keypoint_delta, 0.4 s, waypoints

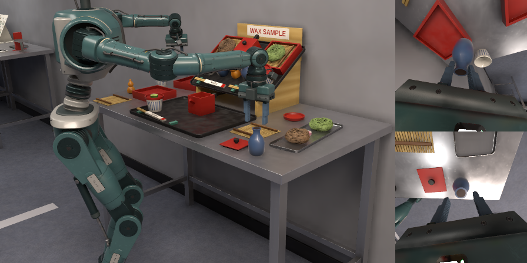R 179 479 1470, 0 100 0, 83 0 -56, 54. L -118 428 2438, 1 91 41, -100 0 3, 31. Base. Camera 606, -1 33 94, 100 3 0

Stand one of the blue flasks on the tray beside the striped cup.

R500500500 L518466353501499497489500501 B500500500
